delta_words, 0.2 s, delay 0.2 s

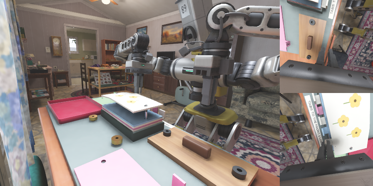R -5 137 600, -3 99 -16, -79 -12 -60, 4. L 196 112 387, 0 100 0, 79 0 61, 12. Base. Camera 255, 1 24 97, 100 -2 0

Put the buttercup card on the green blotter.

R up 11 close 4 L right 0 B500500500
